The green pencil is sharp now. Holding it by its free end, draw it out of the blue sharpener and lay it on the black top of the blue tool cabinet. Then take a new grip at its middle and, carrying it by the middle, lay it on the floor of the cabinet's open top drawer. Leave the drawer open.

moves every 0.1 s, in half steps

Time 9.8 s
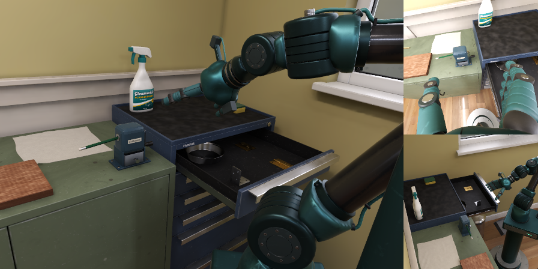C522 R503546423449558564582509557126t500424645i535574647m512574647r488574647l465574647

hold
Ri500503499l500503499
Ri500511495l500511495
Ri500517491l500517491
Ri500521487l500521487
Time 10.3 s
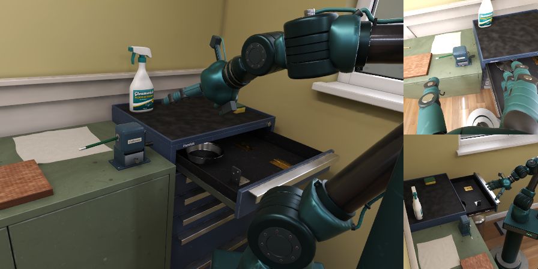C522 R503546423449558564582509557126t500424645i535586641m512574647r488574647l465586641

Ri500517489l500517489
Ri500512492l500512492
Ri500508494l500508494
hold
hold
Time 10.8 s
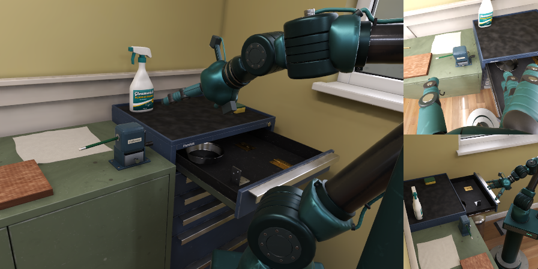C522 R503546423449558564582509557126t500424644i535602630m512574647r488574647l465602630

R488502498502496496500t500504500m500496500r500496500
R472506494504488490500t500507500m500493500r500493500
R452508490506482482500t500510500m500490500r500490500
R442510488508476478500t500511500m500490500r500490500
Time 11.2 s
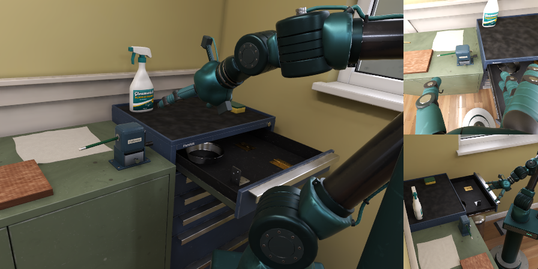C522 R498547422448559562578503563118t500430645i535602629m512566647r488566647l465602629

R434512488510474476500t500510499m500490499r500490499
R436512490510474476500t500508499m500489499r500489499
R434512490510472474500t500506500m500489500r500489500
R438510494508472474500t500506499m500489500r500489500
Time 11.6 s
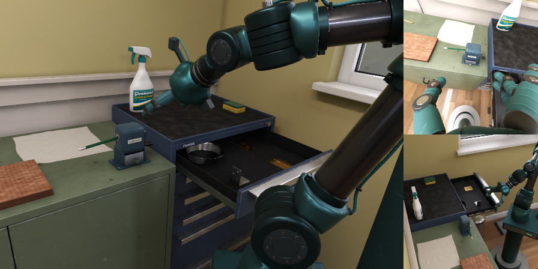C522 R485549420448564556564485575095t500439645i535603629m512553646r488553646l465603629

R438512496508472476500t500507500m500489498r500489498
R440512498510472476500t500508499m500489493r500489493
R442510500510474476500t500509500m500489489r500489489
R444510502510472476500t500510499m500489486r500489486
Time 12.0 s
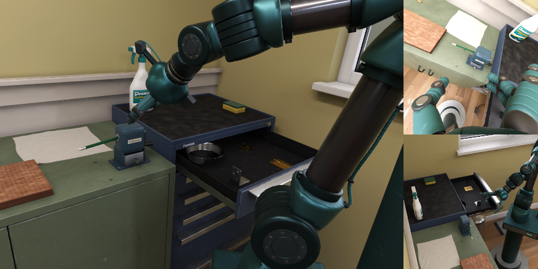C522 R473552419450570551545470584074t500446645i535603629m512539640r488539640l465603629

R444510504510472476500t500511496m500490490r500490490
R446510506510472474500t500511493m500490495r500490495
R448510506508474474500t500511490m500490499r500490499
R448510508508474476500t500510487m500495499r500495499
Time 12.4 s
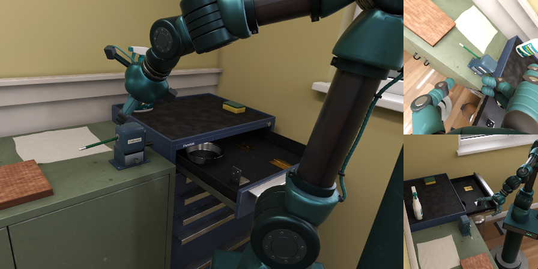C522 R462554420454575547521458588049t500459639i535603629m512526631r488526631l465603629

R450510510510474476500t500510489m500495500r500495500
R450510510510472476500t500509493
R448508512510472476500t500508497
R450508512510472476500t500507500m500499500r500499500
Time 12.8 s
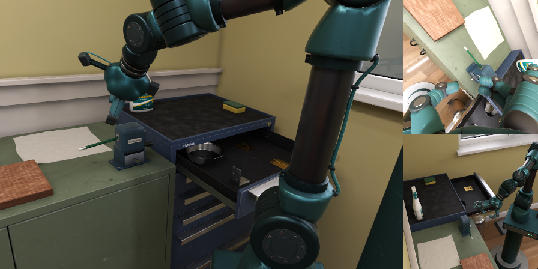C522 R451556422459580543497451587033t500470628i535603629m512522631r488522631l465603629

R450512512510474474500t500504501
R450514512510474474500t500505500i500499501m500498499r500498499l500499501
R450520514510474476500t500502500i500500499m500499500r500499500l500500499
R452526516510472476500t500501500
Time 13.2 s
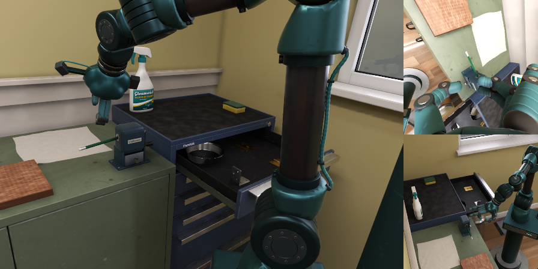C522 R441558424465584542472448580028t500475628i535602630m512521630r488521630l465602630

R454536518508472474500t500502499i500499500m500499499r500499499l500499500
R456546522508472474500t500502500i500504496m500501500r500501500l500504496
R462560524510476478500i500504496l500504496
R470572526508478480500i500504496l500504496
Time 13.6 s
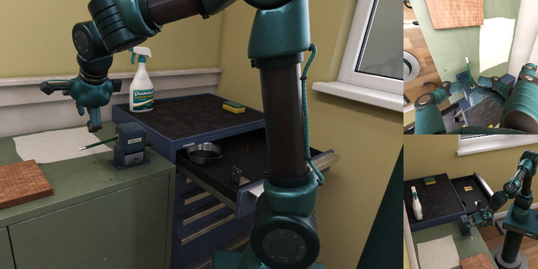C522 R433568429472587541448450570027t500476628i535599632m512521630r488521630l465599632

R480568524506484486500i500504496l500504496
R486554520504488490500i500504496l500504496
R494532510504494494500i500504496l500504496
hold
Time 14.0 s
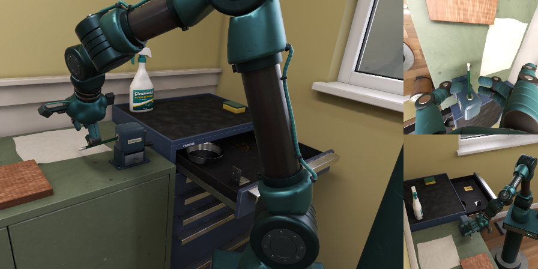C522 R430579432476588542438453563027t500476629i535598633m512521631r488521631l465598633

hold
hold
Ri500504496l500504496
R500502502t500502500m500498500r500498500
R498512508m500499500r500499500
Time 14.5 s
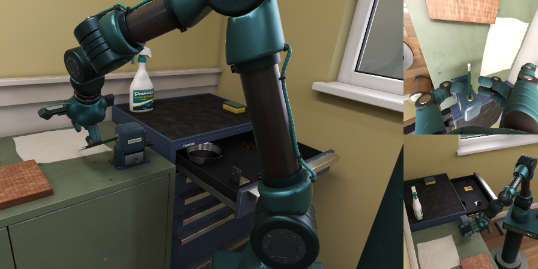C522 R430579433476587542438453563025t500477629i535598633m512521631r488521631l465598633

R496526514t500503498i500502498m500497499r500497499l500502498
R494536518t500500499i500505496m500499500r500499500l500505496
R494540520t500502499i500504497m500498499r500498499l500504497
R494536518t500500501i500505495m500499501r500499501l500505495
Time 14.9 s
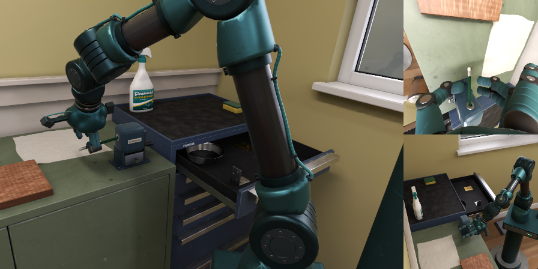C522 R428586436476587542438453563022t500478628i535600631m512519630r488519630l465600631

R494530516498500502500t500500501i500503497m500499500r500499500l500503497
R494526512t500502499i500499501m500498499r500498499l500499501
R494520510t500501500i500502499m500500501r500500501l500502499
Rm500500501r500500501
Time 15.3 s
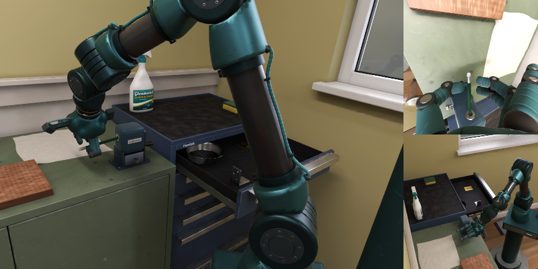C522 R427591439476588542439453563021t500479628i535602630m512518630r488518630l465602630

R500504502m500501501r500501501
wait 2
Rm500499499r500499499
Rt500504500m500496499r500496499
Rt500505500m500495500r500495500
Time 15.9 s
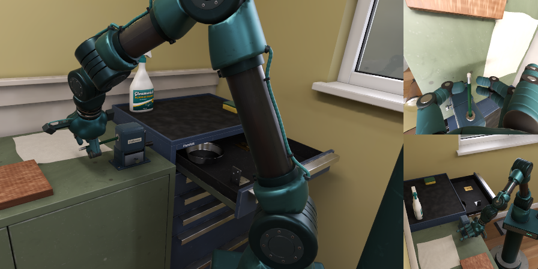C522 R427591439475588542439453563018t500480628i535601631m512517630r488517630l465601631

Rm500495500r500495500
Rt500504500m500495500r500495500
Rt500503500m500495500r500495500
Rt500503500m500495500r500495500
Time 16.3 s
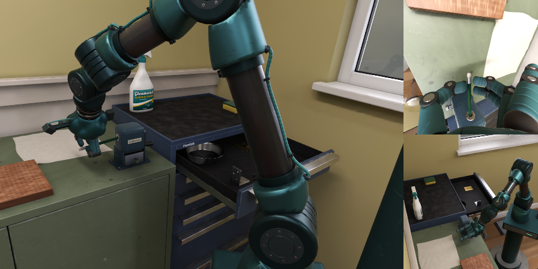C522 R427591439475588542439453563008t500484629i535601631m512511631r488511631l465601631

Rt500504500m500495500r500495500
Rt500504500m500495500r500495500
Rt500505500m500495500r500495500
Rt500501498i500501499m500499499r500499499l500501499
Rt500502497i500499501m500498498r500498498l500499501
Ri500496503l500496503
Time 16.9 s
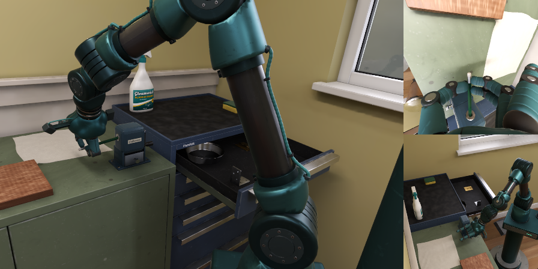C522 R427591439475588542439453563002t500486629i535601631m512507631r488507631l465601631

R498496500498500502500t500504498i500495504m500497498r500497498l500495504
R498490498492500508500i500495504m500497499r500497499l500495504
R492486494490500512500i500494505l500494505
R486486488490500512500i500493505m500497499l500493505
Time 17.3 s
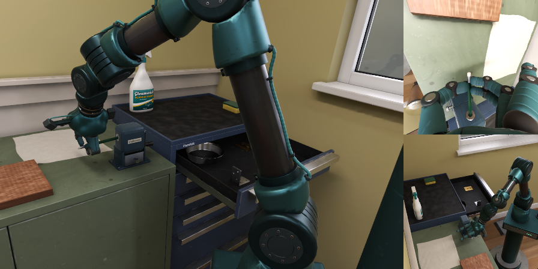C522 R427590438472588538441453565001t500487628i535595636m512507630r488507630l465595636

R474490478t500504498
R464494468
R454500462i500496502r500497498l500496502
R452498460500498502500i500495503l500495503
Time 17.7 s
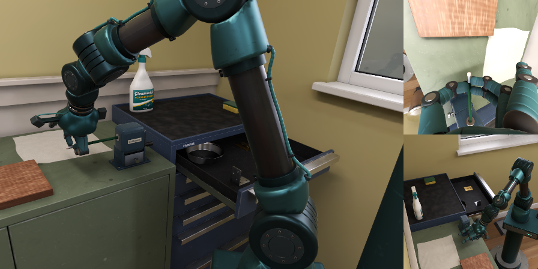C522 R420588432469588536442453567001t500487628i535589640m512507631r488507630l465589640

R458490464
R468472472i500495503l500495503
R480454482
R488438490
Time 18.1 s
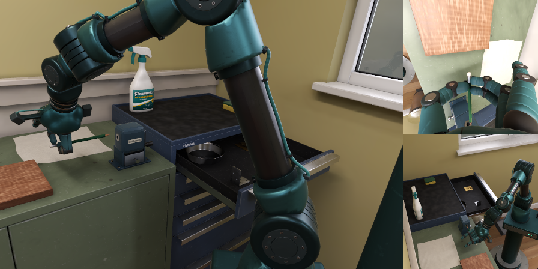C522 R413583426468588536442452566001t500487628i535583643m512507630r488507630l465583643

R492436494
R494450496
R496470498
hold
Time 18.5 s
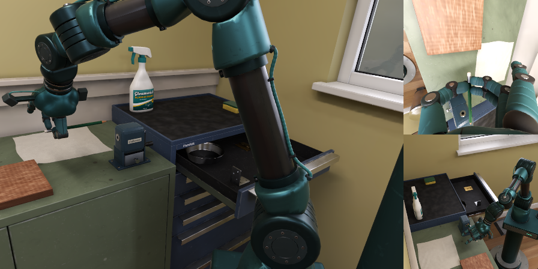C522 R412573425468588536442452566001t500487628i535582644m512507630r488507630l465582644

hold
R500500500
hold
R504498504
R516494516
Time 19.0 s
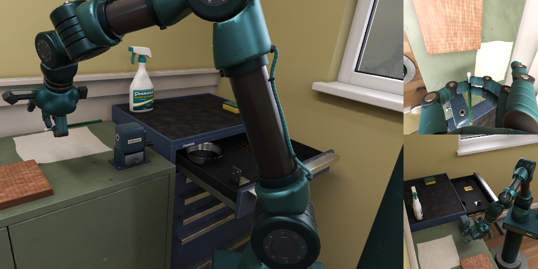C522 R412573426468588536442452566001t500487628i535582644m512507630r488507630l465582644

R532490532
R552488552
R568486568
R580488580500502500500
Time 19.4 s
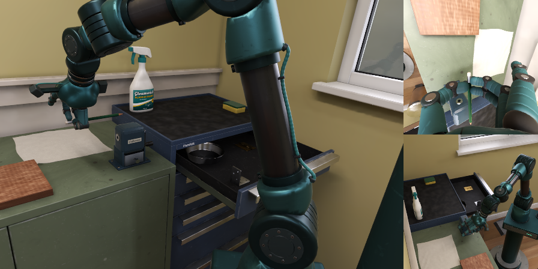C522 R423570437468588536442452566001t500487628i535582644m512507630r488506630l465582644

R584496584
R584500586
R584500584
R584500584
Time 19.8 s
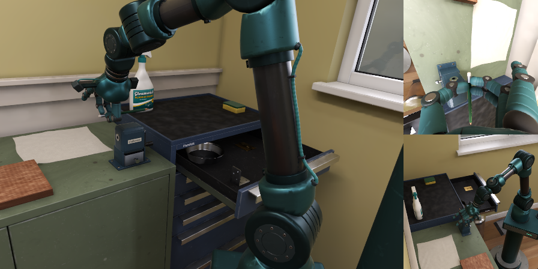C522 R440570454468588536442452566001t500487628i535582644m512507630r488506630l465582644

R584500586
R584500586
R586500586500502498500
R586500584
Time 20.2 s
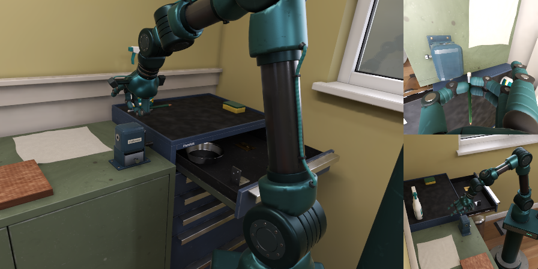C522 R457570471469588536442453567001t500487628i535582644m512507631r488506630l465582644

R584504584500502498500
R582514584496502496500
R578528582492500492500
R576542580488500488500
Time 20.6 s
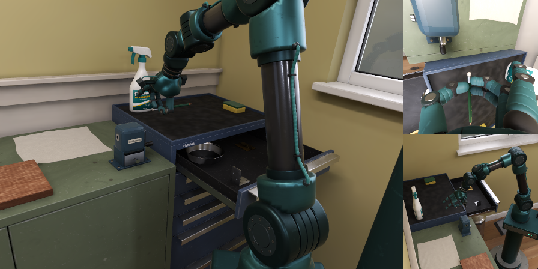C522 R473574488472590532441457569001t500487628i535582644m512507631r488507630l465582644

R572552576484500484500
R570560574482502482500m500496498
R562564566482500482500
R548560552484500484500
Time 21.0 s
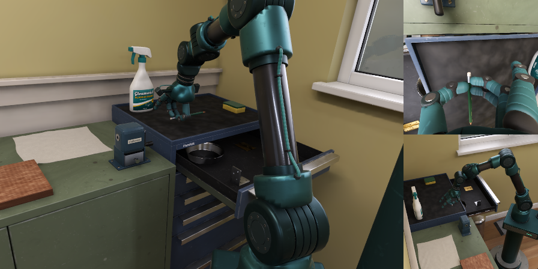C522 R487586502483596521437473573001t500487628i535582644m512506631r488506630l465582644

R534554538486500486500
R518548520490502490500
R506544506494500494500
R500534500
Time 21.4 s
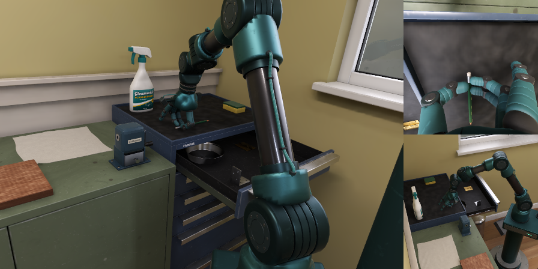C522 R490595505489598515436482574001t500487628i535582644m512506631r488507630l465582644

R500522500
hold
hold
Rt500504499
Rt500502500m500498500r500498500
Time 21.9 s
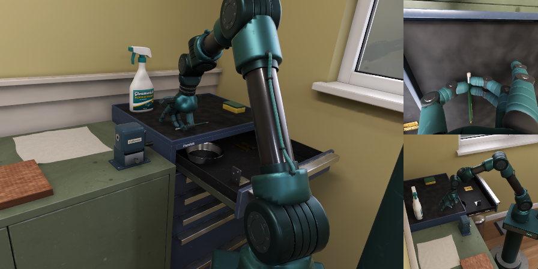C522 R490596506489598515436481574001t500487628i535582644m512507630r488507630l465582644

R500506500t500499500m500499500r500499500
Rm500501500r500501500
R500504500t500499500
R500500500t500498500m500502500r500502500
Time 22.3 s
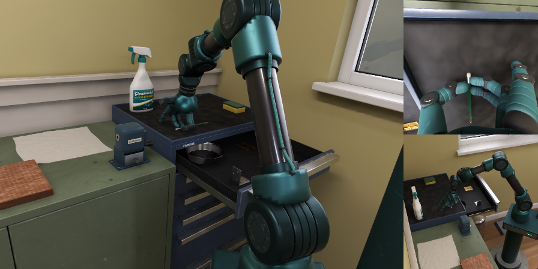C522 R490596506489598515436482574002t500486628i535582644m512507630r488507630l465582644

R500494500t500497500m500502500r500503500
R500482500496500498500t500493501i500503499m500506500r500506500l500503499
R502470502492500494500t500492500i500511493m500510500r500510500l500511493
R512468514490500492500t500494500i500511493l500511493
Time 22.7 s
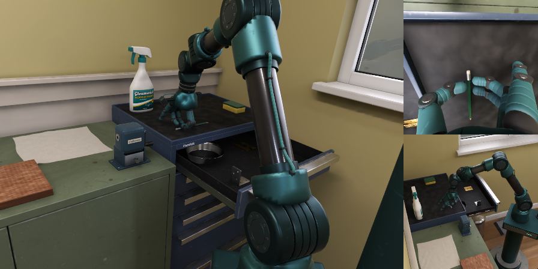C522 R491593506491599512435485575012t500482628i535587642m512512630r488513630l465587642

R526476524490500492500t500497500
R540488536488500492500i500513490r500503501l500513490
R546496540488500492500
R542500538490498492500
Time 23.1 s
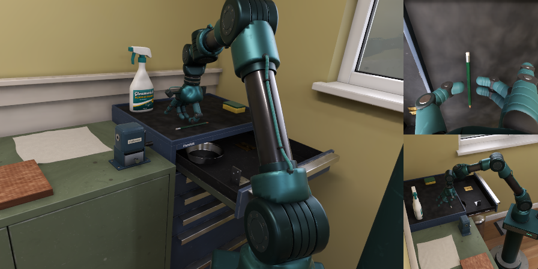C522 R498590512496600505435494576021t500479628i535598634m512518630r488518630l465598634

R532500528494498494500
R518502516496500496500i500502498l500502498
hold
hold
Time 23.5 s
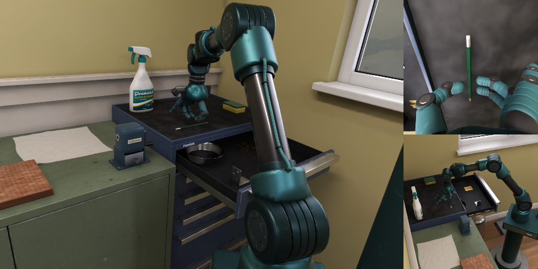C522 R502590516499600501434499575021t500479628i535601631m512518630r488519631l465601631

Ri500503497l500503498
hold
R500508500l500502498
R498522500
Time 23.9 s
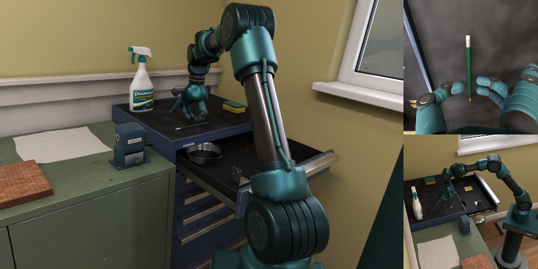C522 R502590516499600501434499575021t500479628i535600631m512518630r488519631l465602629

R498532502
R498530500
R500522500
hold
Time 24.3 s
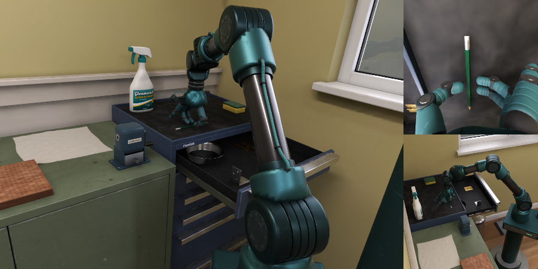C522 R502596516499600501434499575021t500479628i535601631m512518630r488519631l465603629

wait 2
Rt500502501i500502498m500499501r500498500
Rt500505501m500496501r500495500
Rt500505500m500495500r500495500
Rt500505500m500495500r500495500
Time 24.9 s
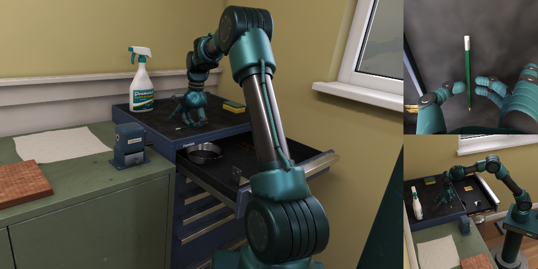C522 R502596516499600501434499575015t500481629i535600632m512515631r488515631l465603629

Rt500504500m500495500r500495500
Rt500504500m500495500r500495500
Rt500504500m500495500r500495500
Rt500504500m500495500r500495500
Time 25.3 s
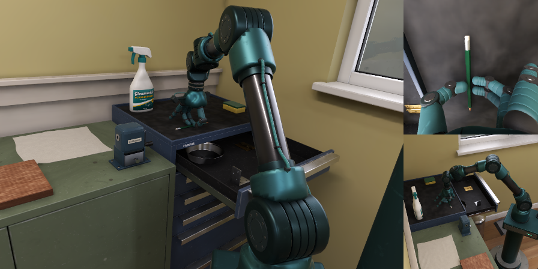C522 R502596516499600501434499575006t500485629i535600632m512510631r488510631l465603629

Rt500505500m500495500r500495500
Rt500505499m500496500r500496500
Rt500501498m500499499r500499499
Rt500502497i500499500m500498498r500498498l500495504
Ri500497503l500494505
